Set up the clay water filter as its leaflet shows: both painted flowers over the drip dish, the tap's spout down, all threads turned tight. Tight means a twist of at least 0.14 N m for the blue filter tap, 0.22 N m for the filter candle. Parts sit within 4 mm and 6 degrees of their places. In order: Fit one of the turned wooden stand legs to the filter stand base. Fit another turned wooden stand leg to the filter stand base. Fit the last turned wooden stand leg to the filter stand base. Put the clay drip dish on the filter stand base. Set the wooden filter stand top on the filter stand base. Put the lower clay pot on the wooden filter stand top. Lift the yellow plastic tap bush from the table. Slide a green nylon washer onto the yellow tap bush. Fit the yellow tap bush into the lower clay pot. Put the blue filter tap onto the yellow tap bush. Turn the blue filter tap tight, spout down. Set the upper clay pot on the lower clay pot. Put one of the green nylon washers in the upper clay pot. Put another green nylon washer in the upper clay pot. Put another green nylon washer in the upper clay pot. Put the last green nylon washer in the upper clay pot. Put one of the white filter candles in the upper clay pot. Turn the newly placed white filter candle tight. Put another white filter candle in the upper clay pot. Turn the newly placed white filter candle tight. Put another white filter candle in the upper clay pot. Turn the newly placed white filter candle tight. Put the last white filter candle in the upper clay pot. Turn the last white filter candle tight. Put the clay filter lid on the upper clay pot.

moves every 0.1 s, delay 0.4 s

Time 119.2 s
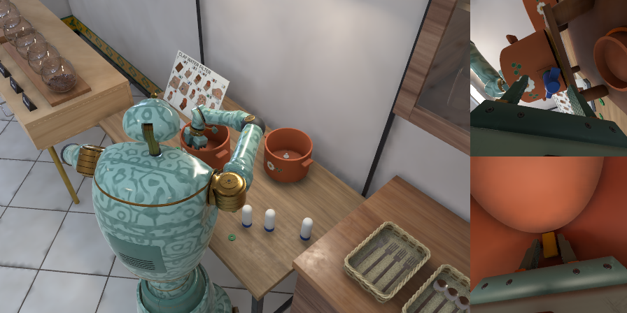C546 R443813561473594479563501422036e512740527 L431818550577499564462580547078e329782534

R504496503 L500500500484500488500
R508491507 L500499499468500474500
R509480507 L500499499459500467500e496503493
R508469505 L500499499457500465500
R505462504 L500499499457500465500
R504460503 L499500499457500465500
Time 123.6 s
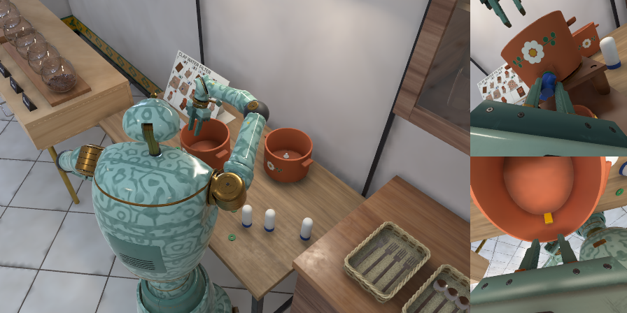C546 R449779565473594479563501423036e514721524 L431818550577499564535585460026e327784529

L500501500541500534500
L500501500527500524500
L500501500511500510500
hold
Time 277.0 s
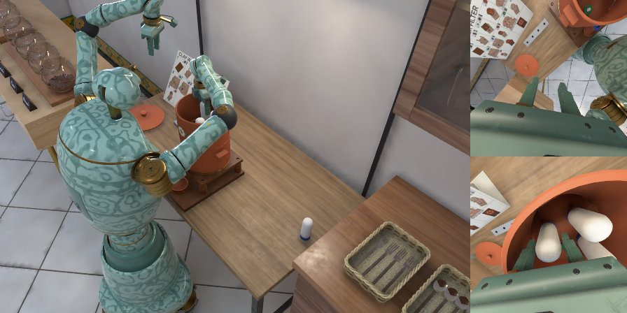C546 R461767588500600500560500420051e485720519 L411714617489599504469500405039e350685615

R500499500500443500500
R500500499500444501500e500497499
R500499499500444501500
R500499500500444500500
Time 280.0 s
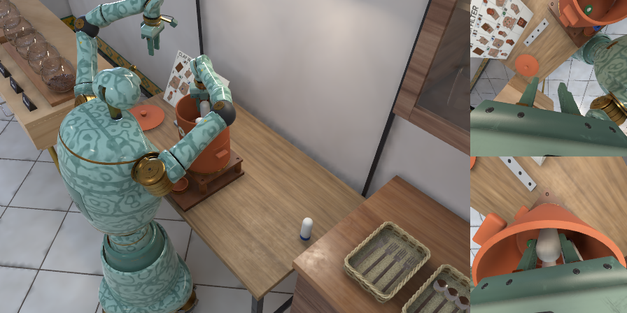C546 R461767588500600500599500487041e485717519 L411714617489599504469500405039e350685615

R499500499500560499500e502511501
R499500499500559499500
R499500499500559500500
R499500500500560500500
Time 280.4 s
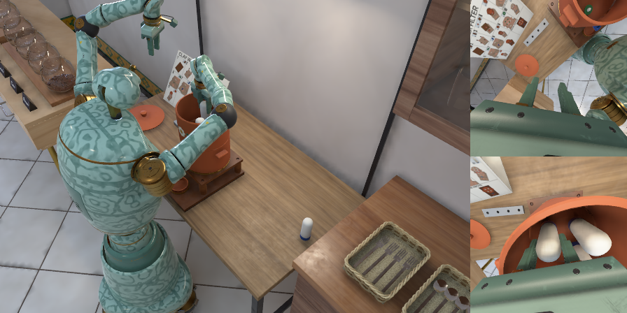C546 R461767588499600501552501415041e486720519 L411714617489599504469500405039e350685615

R499500500500560500500
R499500500500560500500
R499500500500560500500
R499500500501559500500
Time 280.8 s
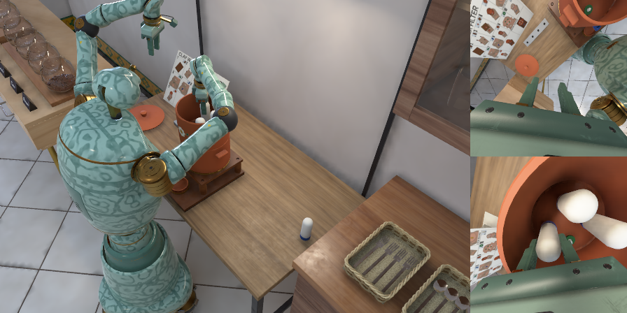C546 R461767588500600500468500405041e486725520 L411714617489599504469500405039e350685615

R499500500501559500500e500515503
R499500500501557500500
R499499500501536500500
hold
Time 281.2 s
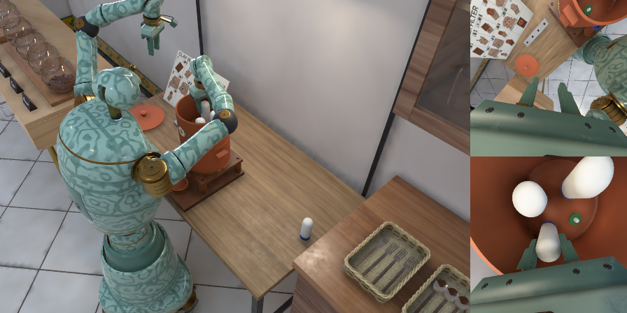C546 R461767588500600500407500464041e486729521 L411714617489599504469500405039e350685615

hold
hold
R499499500501500500510
R499499500501500500509
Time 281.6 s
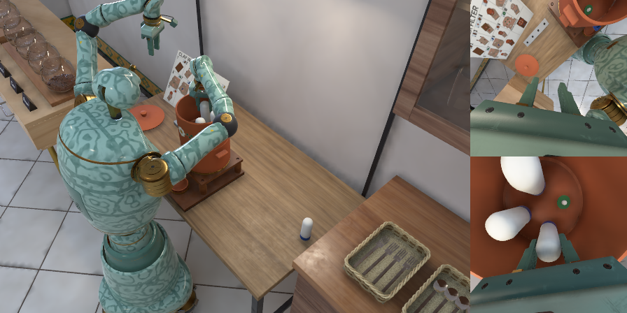C546 R461767588499600500402499518041e486732522 L411714617489599504469500405039e350685615

hold
hold
R500500500500487500500
R500500500500463500500
R500500499500446500500
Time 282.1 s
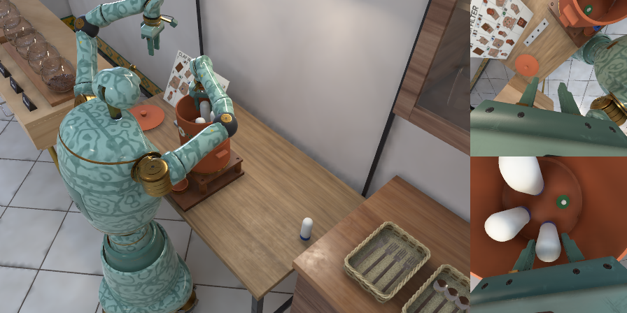C546 R461767588499600501402499518050e486732522 L411714617489599504469500405039e350685615

R500500499500440500500
R500499499500439499500
R500499499500439499500
R499499499500440500500
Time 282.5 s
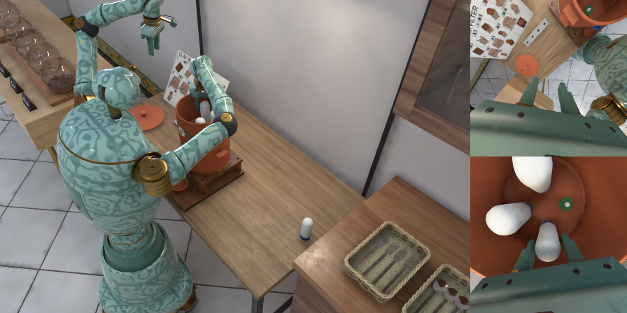C546 R461767588499600501401499483050e486730521 L411714617489599504469500405039e350685615

R500499499499440500500e499493499
R500499500500440500500
R499500500500439500500
R500499499500439500500
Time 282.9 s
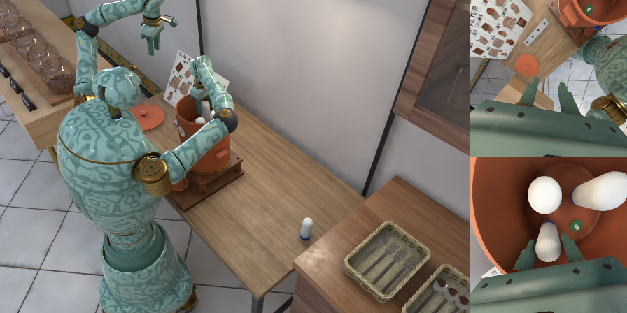C546 R461767588500600501451501413050e486724520 L411714617489599504469500405039e350685615

R500499499500439500500
R500499499500439500500
R499500500500439500500
R499499500500440500500
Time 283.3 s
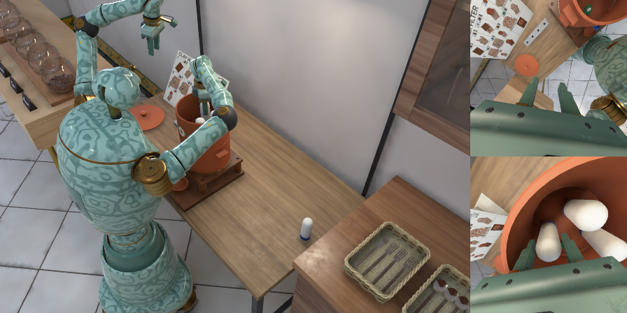C546 R461767588500600500537500407050e486721519 L411714617489599504469500405039e350685615

R500499499500440500500
R500499499500439500500e500498499
R500500499500439500500
R500500500500439500500
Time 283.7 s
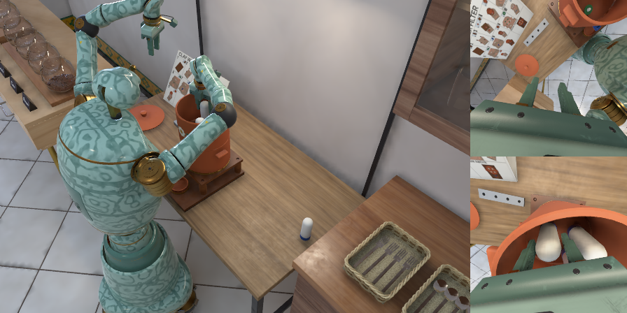C546 R461767588500600501596500471050e485717519 L411714617489599504469500405039e350685615

R500499500500440500500
R499499500500439500500
R500500499500439500500
R500499499499453500500
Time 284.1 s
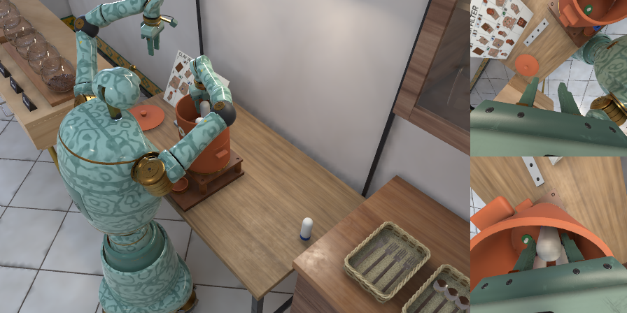C546 R461767588500600501583500556050e485716518 L411714617489599504469500405039e350685615

R500499500499477500500
R499499500500494500500
hold
hold
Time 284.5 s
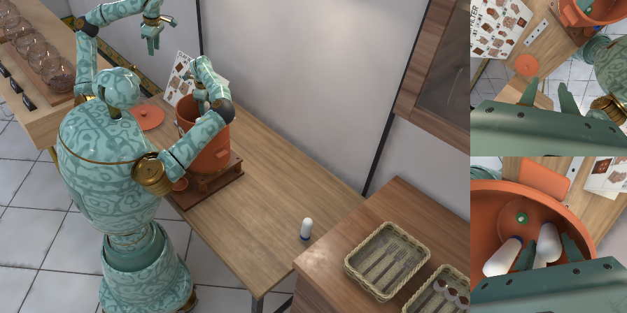C546 R461767587500600501510499599050e484713518 L411714617489599504469500405039e350685615

R500500499500500500488
hold
hold
R499500499500500500494
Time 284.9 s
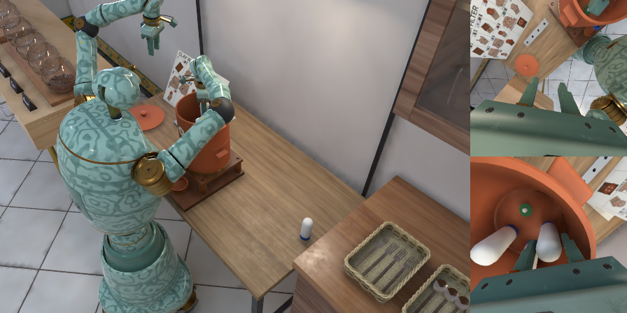C546 R461767588500600501499499600050e483713518 L411714617489599504469500405039e350685615

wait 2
R499500499500513500500
R499500499500534500500
R499500499500550500500
R499500499500556500500
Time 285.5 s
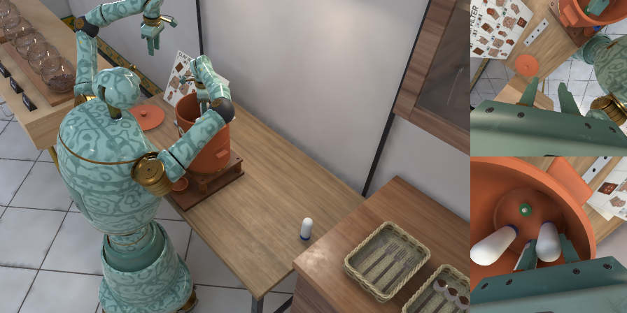C546 R461767588500600501498499600042e483713518 L411714617489599504469500405039e350685615

R499500499500556500500e502507501
R499500499500556500500
R499500499500557500500
R499500499500556500500
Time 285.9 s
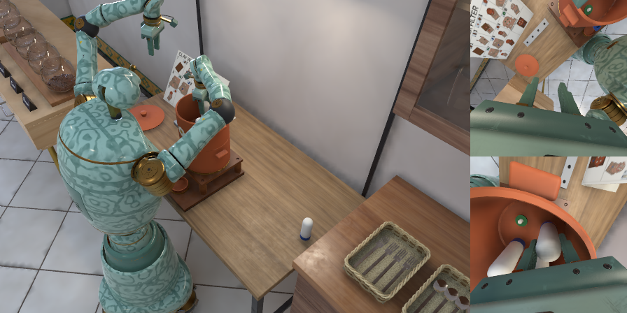C546 R461767588500600500558500582042e484714518 L411714617489599504469500405039e350685615

R499500499500556500500
R499500499501556500500
R499500499501556500500e503510502
R499500499500556500500
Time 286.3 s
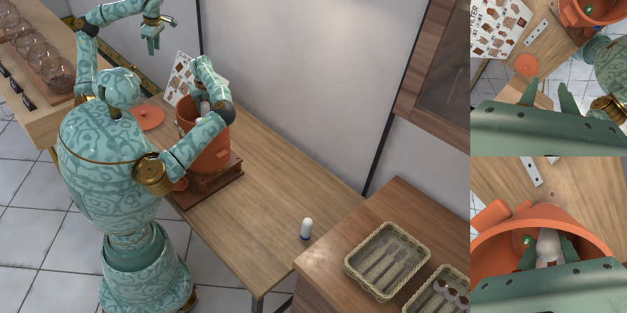C546 R461767588500600500599500514042e485717518 L411714617489599504469500405039e350685615

R499500499500557500500
R499500499500556499500
R499500499500555499500
R499500499500556499500
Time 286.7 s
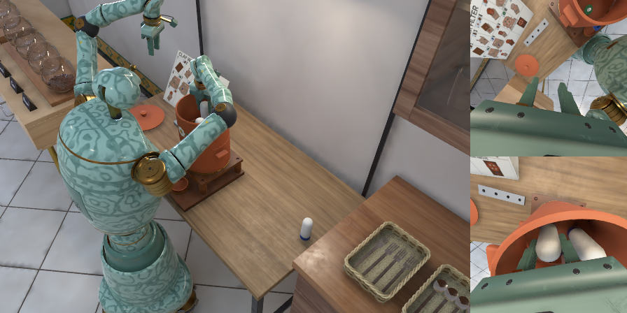C546 R461767588499600500577501437042e485720519 L411714617489599504469500405039e350685615

R499500499500556499500
R499500499500556500500
R499500500500556500500e500512504
R499500500500556500500
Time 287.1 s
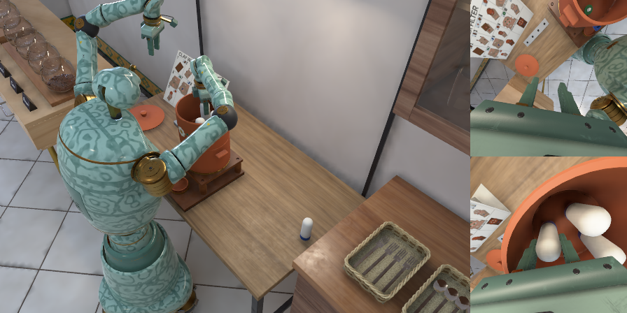C546 R461767588499600500507501400042e486723519 L411714617489599504469500405039e350685615

R499500499501556500500
R499500500501556500500
R499500500501556500500
R499500500501555500500
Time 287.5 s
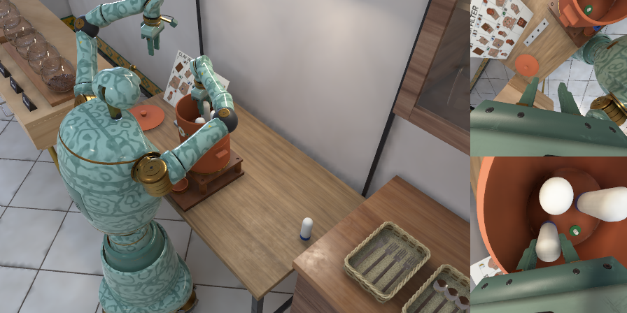C546 R461768588500600500431500427042e486727520 L411714617489599504469500405039e350685615

R499500500501543500500
R499499500501522499500
hold
hold
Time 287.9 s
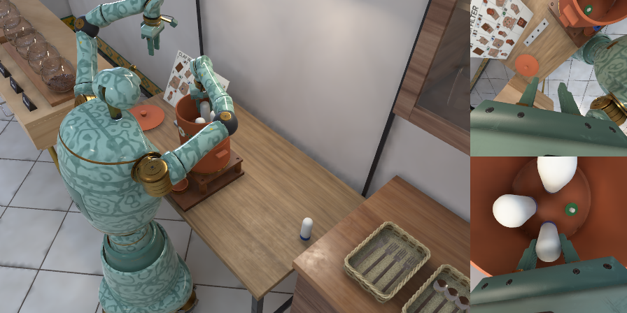C546 R461768588499600500400499500042e486731521 L411714617489599504469500405039e350685615

R499499500501500499510
R499499500500500499509
hold
hold
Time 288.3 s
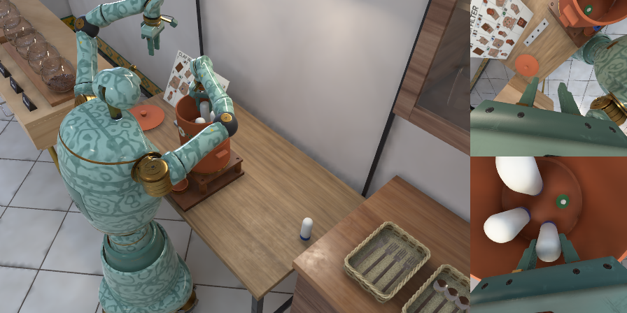C546 R461768588499600500402499521042e486732521 L412714617489599504469500405039e350685615

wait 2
R500500499501495500500
R500500499500475500500
R500500499500453500500
R500499500500441500500e500492499
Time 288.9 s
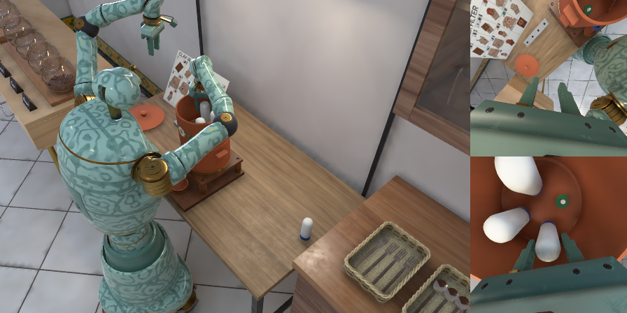C546 R461768588500600500402500520051e486732522 L411714617489599504469500405039e350685615

R500499499500439500500
R500500499500440500500
R500499500500439500500
R500499500500439500500
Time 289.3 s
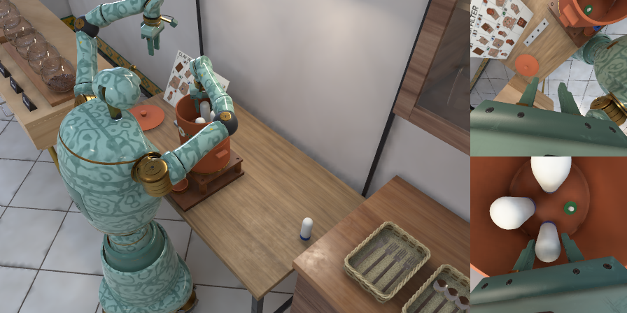C546 R461768588500600501407500463051e486729521 L411714617489599504469500405039e350685615

R500499500500440500500
R500499499500439500500
R499499499500439500500
R499499499500439500500
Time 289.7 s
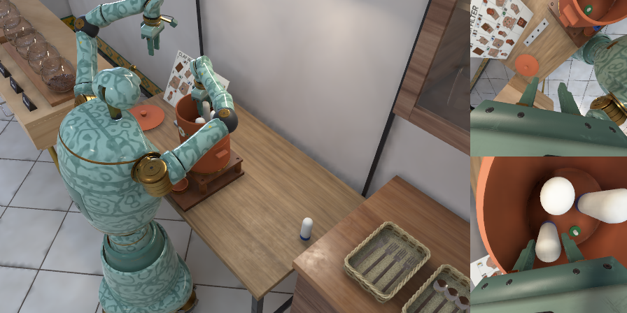C546 R461768588500600501470500405051e486724520 L411714617489599504469500405039e350685615

R500500499500439500500
R500499500500439500500e499497500
R500499500500439500500
R500500500500440500500
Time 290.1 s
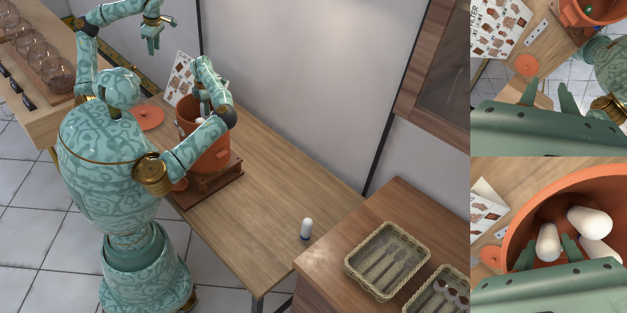C546 R461768588500600500555500417051e485720519 L411714617489599504469500405039e350685615

R500500499500440500500
R499499499500439500500
R500499499500439500500
R500499500500439501500
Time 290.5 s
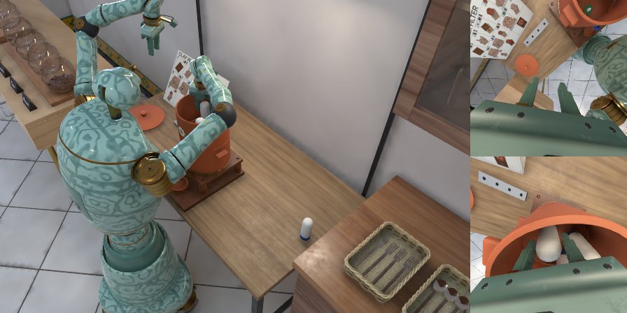C546 R461768588500600500600500491051e485718519 L411714617489599504469500405039e350685615

R500499500500443501500
R500499500500463500500
hold
hold
